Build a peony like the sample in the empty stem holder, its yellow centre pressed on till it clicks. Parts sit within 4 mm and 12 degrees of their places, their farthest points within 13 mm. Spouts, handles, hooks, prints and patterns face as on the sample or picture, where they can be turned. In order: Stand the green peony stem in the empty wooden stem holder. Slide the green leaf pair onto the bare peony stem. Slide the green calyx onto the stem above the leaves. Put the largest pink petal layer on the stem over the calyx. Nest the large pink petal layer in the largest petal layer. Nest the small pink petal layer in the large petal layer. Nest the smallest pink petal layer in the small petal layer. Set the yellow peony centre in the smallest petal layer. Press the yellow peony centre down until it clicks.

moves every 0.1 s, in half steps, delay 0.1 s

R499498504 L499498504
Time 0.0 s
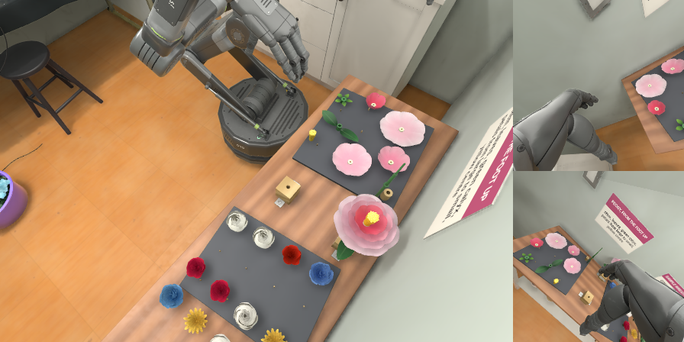C563 R504600363500600500587500450096t515488623i521606624m504606625r487607622l472604602e437612388 L593616436500600500413500550096t515512623i521394624m504394625r487393622l472396602e600585521

B500498499
B499494497
B498487494
B497480491
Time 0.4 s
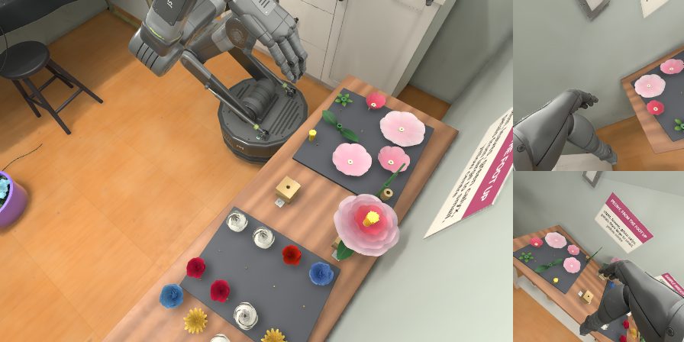C563 R503600362500600500587500450096t515488623i521606624m504606625r487607622l472604602e436612388 L592616435500600500413500550096t515512623i521394624m504394625r487393622l472396602e600585520

R496498499 B496473489
B495467486
B494461483
B493456481
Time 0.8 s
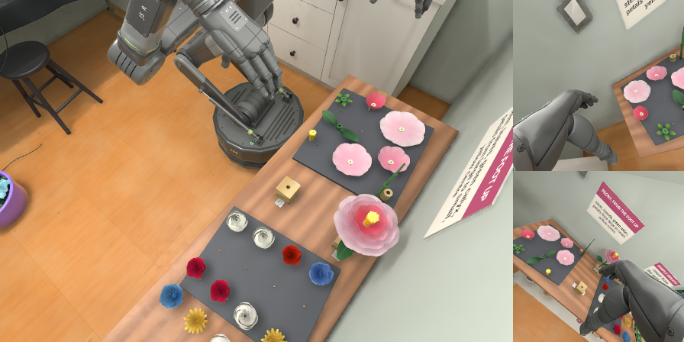C563 R490600352500600500585500447096t515488623i521606624m504606625r487607622l472604602e426612382 L581616422500600500415500553096t515512623i521394624m504394625r487393622l472396602e593584508

B493451479
B492447478
B491444476
B491442475
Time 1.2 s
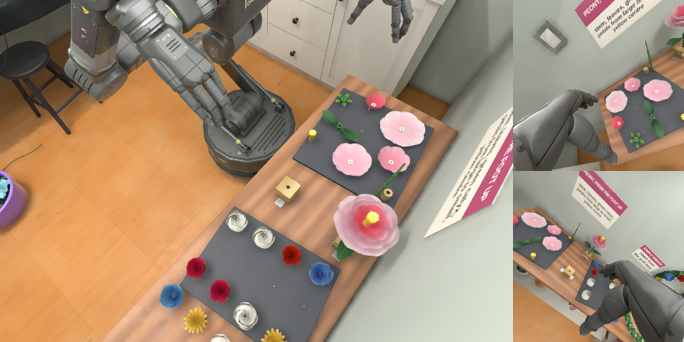C563 R467600336500600500581500442096t515488623i521606624m504606625r487607622l472604602e406612370 L562616400500600500419500558096t515512623i521394624m504394625r487393622l472396602e580584487

B491440473
B490439473
B490438473
B490437473
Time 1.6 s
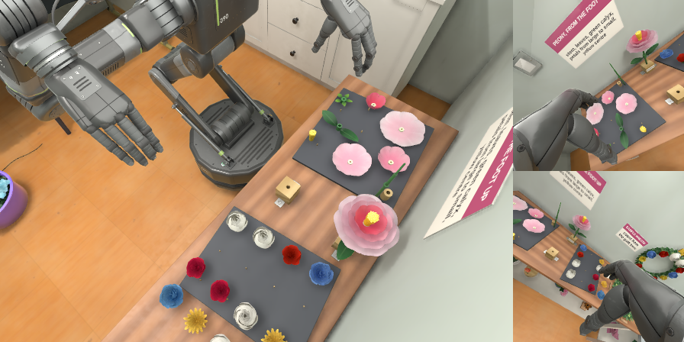C563 R437600319500600500577500436096t515488623i521606624m504606625r487607622l472604602e379612358 L537616376500600500423500564096t515512623i521394624m504394625r487393622l472396602e562584461

B491439474
L501498503 B490440474
B491443475
B491446476
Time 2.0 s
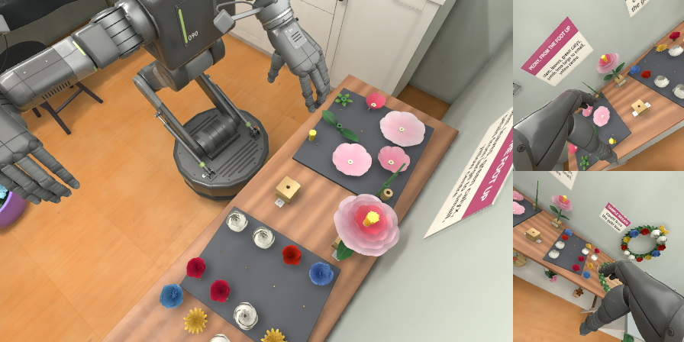C563 R406600304500600500572500430096t515488623i521606624m504606625r487607622l472604602e351612347 L510616353500600500429500570096t515512623i521394624m504394625r487393622l472396602e541585436

B493451479
B493454480
B494459482
B494464484
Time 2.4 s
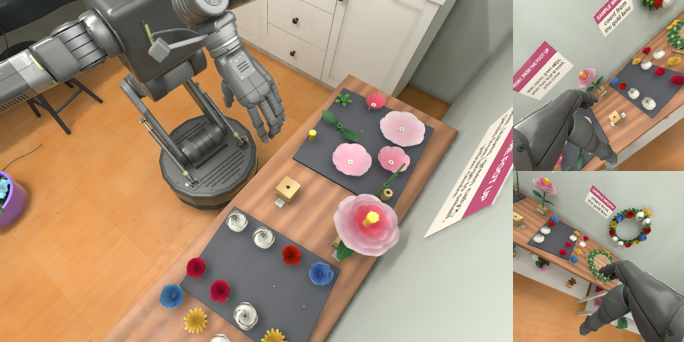C563 R380600294500600500567500426096t515488623i521606624m504606625r487607622l472604602e327612340 L487616336500600500433500574096t515512623i521394624m504394625r487393622l472396602e523585417

B496471488
B497478491
B498484493
B498491496
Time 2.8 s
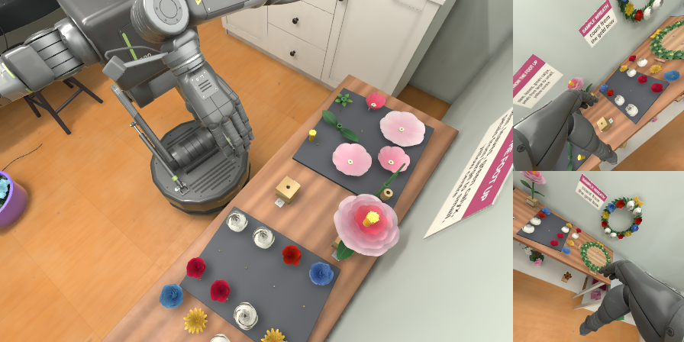C563 R365601289500600500565500424096t515488623i521606624m504606625r487607622l472604602e313612336 L473616328500600500436500576096t515512623i521394624m504394625r487393622l472396602e511585406

hold
hold
hold
hold
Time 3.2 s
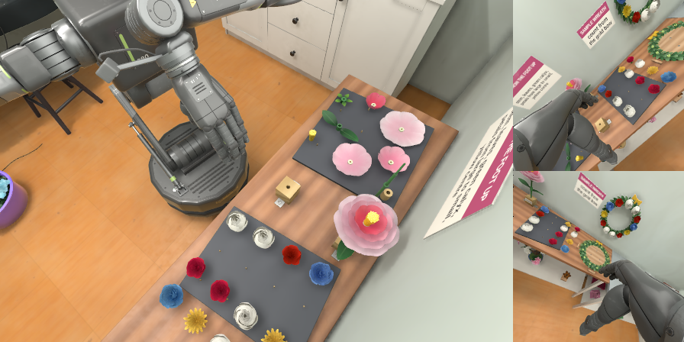C563 R364600289500600500564500423096t515488623i521606624m504606625r487607622l472604602e310612336 L472616327500600500436500577096t515512623i521394624m504394625r487393622l472396602e509585404

hold
hold
hold
hold
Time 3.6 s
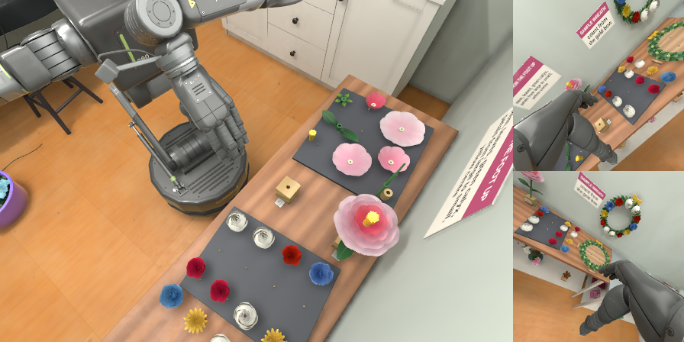C563 R363601289500600500564500423096t515488623i521606624m504606625r487607622l472604602e310612336 L472616327500600500436500577096t515512623i521394624m504394625r487393622l472396602e509585403

hold
hold
L499498502i501500500m501500500r500516501l500505502
Li502500500r500544493l502529507
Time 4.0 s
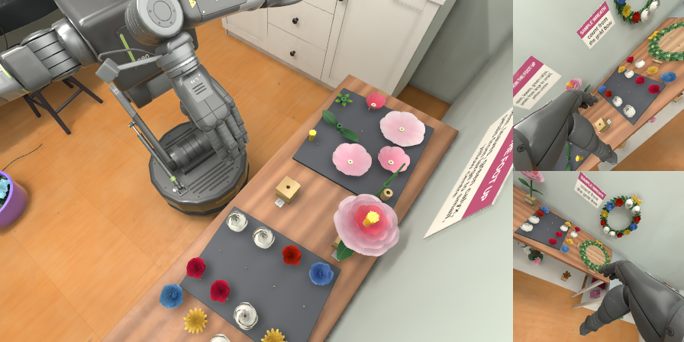C563 R363600289500600500564500423096t515488623i521606624m504606625r487607622l472604602e310612336 L472616327500600500436500577096t515512623i521394624m504394625r487394622l472396602e509585404

Li502500500m502500500r502562465l506557491
Lr503546448l507557463
Lr502518458l504531455
Lr501503482l501507468
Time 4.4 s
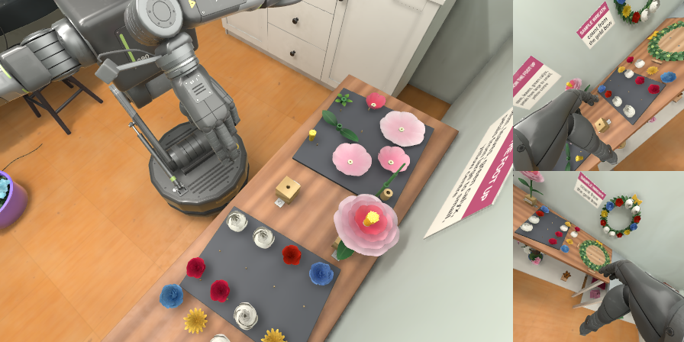C563 R363600289500600500564500423096t515488623i521606624m504606625r487607622l472604602e310612336 L472616327500600500436500577096t515512623i523394624m506394625r490460579l479460581e508585403

Lr500500497l500500490
R501498503 Lt500499500i500505501m500502500r500500496l501500495
R516502504501498498500 L514500508495498502500t500493501i500510501m500507500
R536506505503496499500 L534500513488494504500t500489501i501514501m500512500
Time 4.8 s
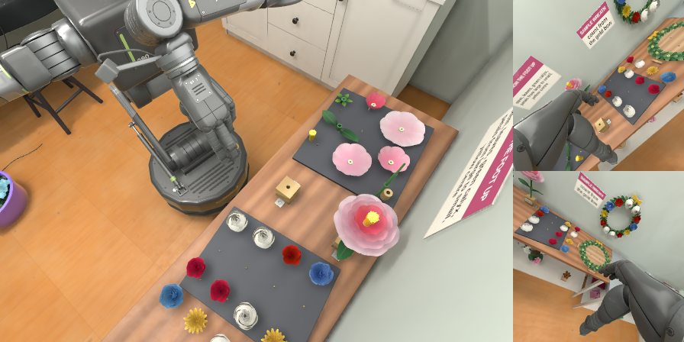C563 R364601289500600500564500423096t515488623i521606624m504606625r487607622l472604602e310612336 L472616327500600500436500577096t515511623i523398625m506395625r490460568l479461561e508585403

R570512507505494498500 L563504520480488507500t500485501i501512500m500512500
R597516509506492496500 L586506526472484511500t500488500i500511500m500512500
R618522510507488494500 L604508531467482513500t500488500i500511500m500512500
R622524512507488494500 L608508532463482514500t500487500i500512500m500512500e577540591
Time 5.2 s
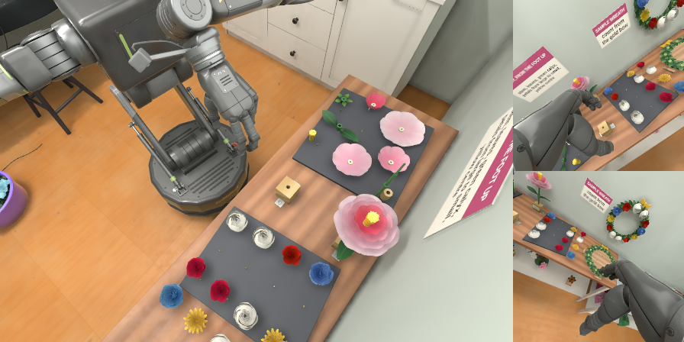C563 R380604290503600504568501427096t515488623i521606624m504606625r487607622l472604602e314609332 L486617330495598483429508570064t515493624i524416626m506413625r490460567l479461559e522591415

R622524512507488492500 L606508532463482514500t500487500i500511500m500512500e569544595
R622524512507488492500e538468472 L605510533463480514500t500489500i500511500m500512500
R622526510507488492500e544464469 L605510533463480514500t500491500i500506500m500510500
R624524511507488492500e551458468 L608508532463480514500t500498500i500504500m500505500
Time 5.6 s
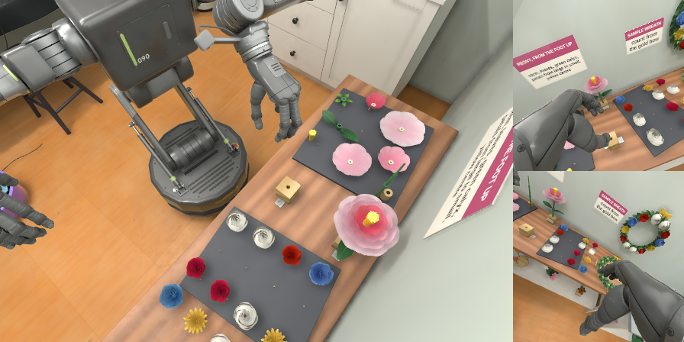C563 R401609292506599509574502432096t515488623i521606624m504606625r487607622l472604602e319606327 L504619334490592462421516559038t515480624i524429626m506426625r490460567l479461559e532597429

R624526511507488492500e558462466 L608512532465480514500t500497500m500503500
R622522510507488492500 L606510530463480512500i500502499r500500499
R622524510507488492500 L606510532463480512500t500499500i500500499
R620524511507488494500e573462470 L603510533463482512500t500499500i500499500
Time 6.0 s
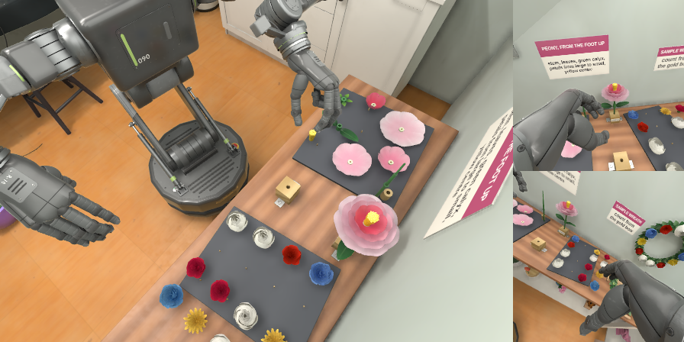C563 R425614294509598515579502439096t515488623i521606624m504606625r487607622l472604602e330598321 L524620339489579440412521543031t515477624i524432625m506431625r490460566l479461559e538608447

R622526510507488494500e581458473 L605512533463480514500
R622526510507488492500e586458477 L606512532463480514500
R624530511507488492500e589468478 L605512529463480514500
R622532510507488492500e597472481 L603514528463480514500
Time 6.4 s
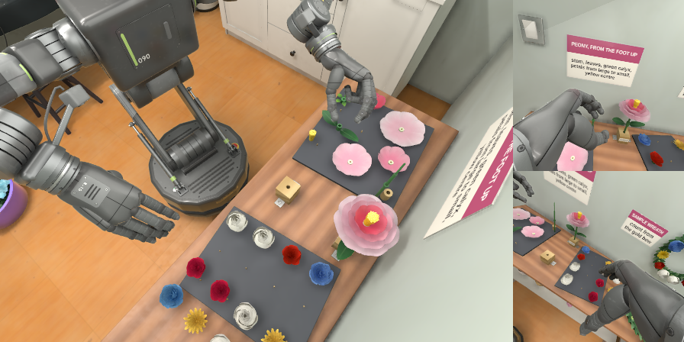C563 R448619296511597521584502445096t515488623i521606624m504606625r487607622l472604602e345590316 L544622344492561421406521527031t515476625i524430625m506431625r490460566l479461559e540617462

R621532509507488492500 L595522521463480514500
R617534508507490492500 L583528512463480514500
R615534507507490492500 L567542498463480514500
R609534507505490493500 L552554486463480514500
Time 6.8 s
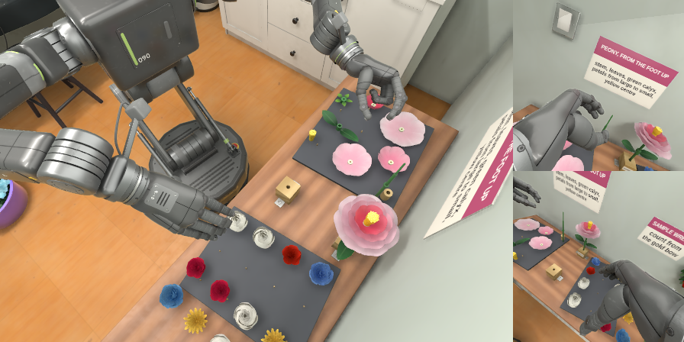C563 R471626297513595527588502452096t515488623i521606624m504606625r487607622l472604602e364587312 L562626346498540408402517509031t515476625i524430625m506431625r490460566l479461559e539624470

R590526506504492495500 L533570470463480512500
R564520505504494495500 L519580456463480512500e467620440
R535508503 L507586449463482512500e445644426
L504586450465482513500e425650420
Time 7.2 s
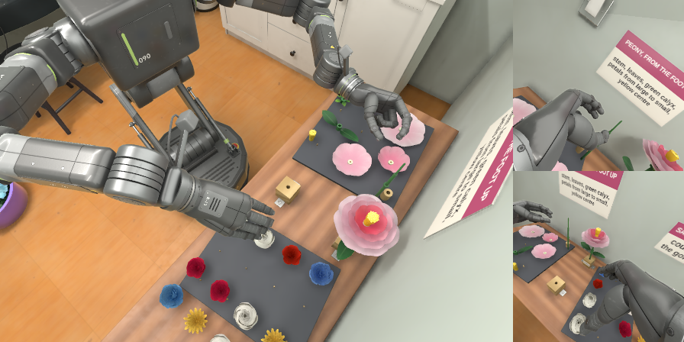C563 R488631299514594531590501457096t515488623i521606624m504606625r487607622l472604602e381590311 L569639340507518402401509494031t515476625i524430625m506431625r490460566l479461559e535641464

R499498502 L502572460470484510500e421624427
L501554470478486507500e429592439
L499528485488492504500e455552461
hold
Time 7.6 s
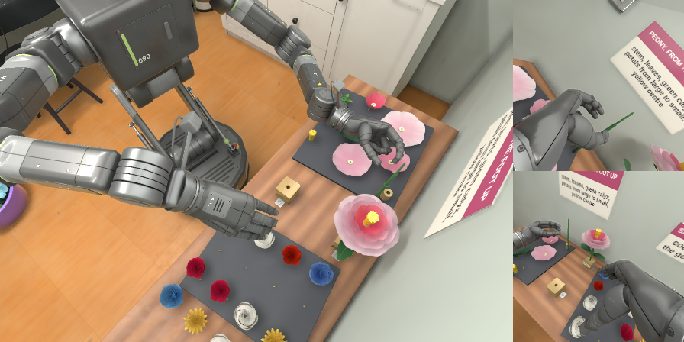C563 R488631299515594531590500457096t515488623i521606624m504606625r487607622l472604602e382590311 L570651332516501401401501484031t515476625i524430625m506431625r490460566l479461559e522664451

L500498500
hold
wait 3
R497496503 L497494501
L497494503
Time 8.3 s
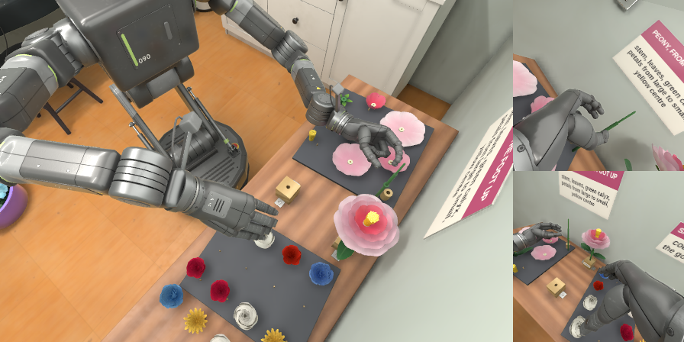C563 R488631299515594531590500457096t515488623i521606624m504606625r487607622l472604602e382590311 L570652332517500401401500483031t515476625i524430625m506431625r490460566l479461559e519667449

hold
hold
hold
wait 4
L500498483e488506474
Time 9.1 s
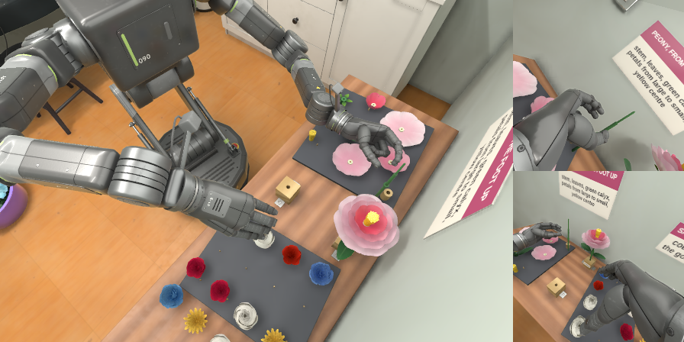C563 R488631299515594531590500457096t515488623i521606624m504606625r487607622l472604602e382590311 L570652332517500401401500483031t515476625i524430625m506431625r490460566l479461559e520667449

L502498467e477512455
L503498458e470516444
L505498465e470514448
L502500471e476510457
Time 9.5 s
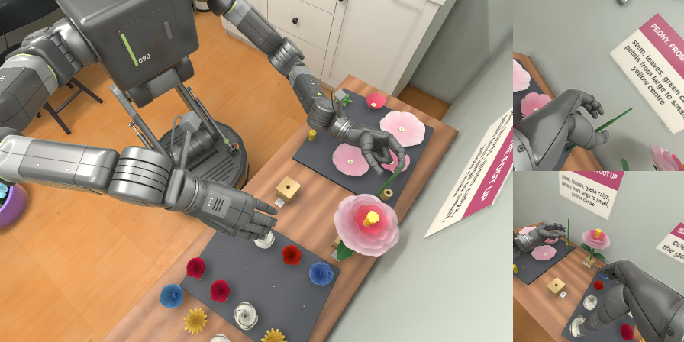C563 R488631299515594531590500457096t515488623i521606624m504606625r487607622l472604602e382590311 L571652326516500401401500484031t515476625i524430625m506431625r490460566l479461559e516669443

L502500477e481506465
L501500487
hold
hold
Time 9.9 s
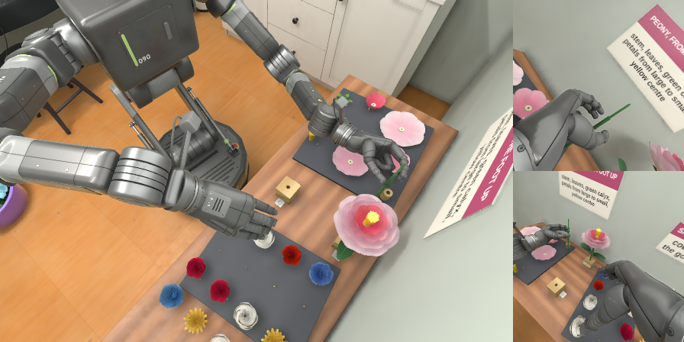C563 R488631299515594531590500457096t515488623i521606624m504606625r487607622l472604602e382590311 L571653322516500401401500484031t515476625i524430625m506431625r490460566l479461559e513671437

hold
hold
hold
L500498504
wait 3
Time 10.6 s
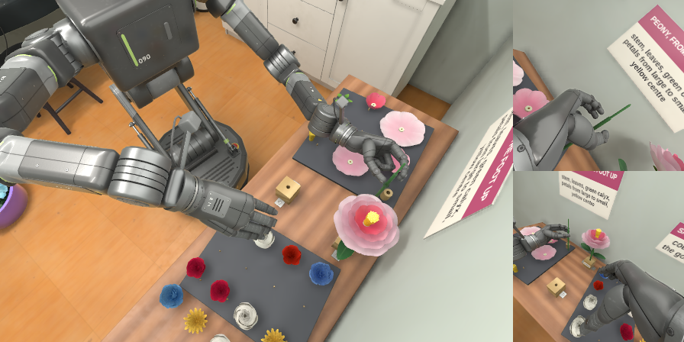C563 R488631299515594531590500457096t515488623i521606624m504606625r487607622l472604602e382590311 L572653322517500401401500483031t515476625i524430625m506431625r490460566l479461559e513671437

Lt500497500i500503500m500503500
Lt500495500i500505500m500505500
Lt500495500i500505500m500505500
Lt500495500i500505500m500505500
Lt500495500i500505500m500505500
Lt500496500i500505500m500505500
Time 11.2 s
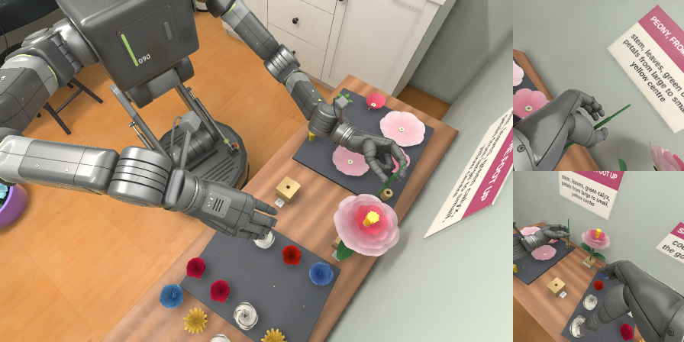C563 R488631299515594531590500457096t515488623i521606624m504606625r487607622l472604602e382590311 L572653322517500401401500483019t515471625i524436625m506436625r490460566l479461559e513671437

Lt500495500i500505500m500505500
Lt500495500i500505500m500505500
Lt500495500i500506500m500505500
Lt499495500i500506500m500505500
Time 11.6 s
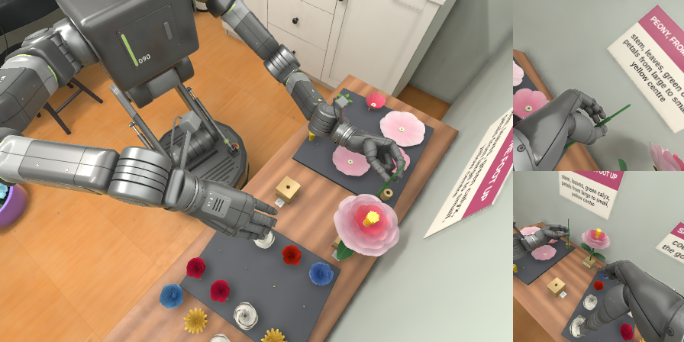C563 R488631299515594531590500457096t515488623i521606624m504606625r487607622l472604602e382590311 L572653322517500401401500483007t516465625i524442626m506443626r490460566l479461559e513671437

Lt500499499i500503499m500501499
Lt500492497i499503498m500503498
Lt501485494i498505497m500506496r500500497l500500498
Lt502481493i498507497m500508496
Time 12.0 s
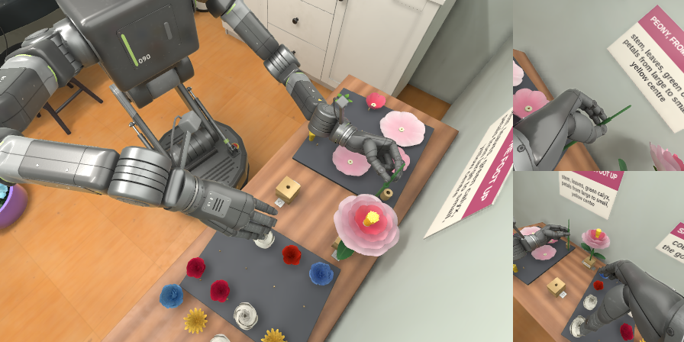C563 R488631299515594531590500457096t515488623i521606624m504606625r487607622l472604602e382590311 L572652322517500401401500483004t515464624i524445625m506445625r490460566l479461559e513671437

Li498508497r500500497l501500497
Lm499508496r500500497
Lr500500497l501499497
Lr500500497
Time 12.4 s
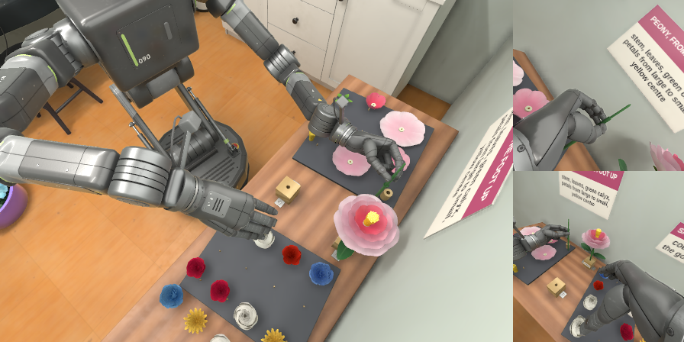C563 R488631299515594531590500457096t515488623i521606624m504606625r487607622l472604602e382590311 L572653322517500401401500483002t515463624i524445625m507445625r490460562l479461556e513671437

hold
Lr500499497l500500498
L499488502
L499472502e497498490
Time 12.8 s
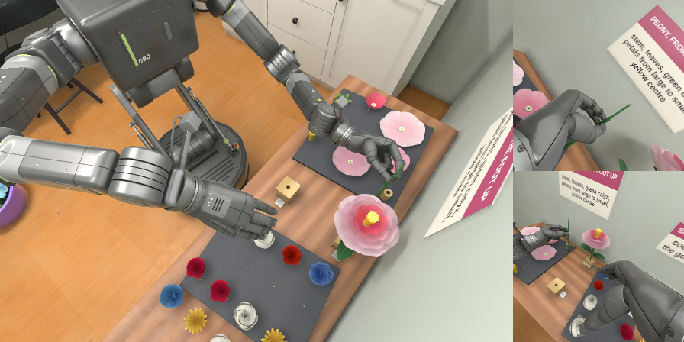C563 R488631299515594531590500457096t515488623i521606624m504606625r487607622l472604602e382590311 L572652322517500401401500483002t515463624i524445625m506445625r490459559l479460553e513671437

L495448502r499499498l500499499e502492490
L489434502e509486493
L464436505500502500500e512488502
L431456508500506500500r500498499l500499499e501504513
